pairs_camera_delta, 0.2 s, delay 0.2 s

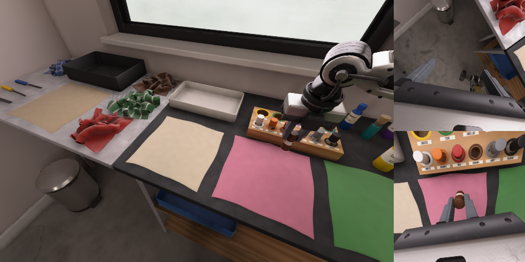R 262 12 443, 3 61 79, 96 20 -20, 23. L -472 85 240, -8 51 86, 95 -21 22, 110. Base. Head -8 45. Camera 437, 0 -71 -71

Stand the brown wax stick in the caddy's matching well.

R: position x=+71 y=-37 z=+34 rotation rx=+0.4 ry=+4.1 rz=+3.5 grip=-3 | L: position x=+0 y=+0 z=+0 | base forward=+0 left=+0 turn_left=+0.0
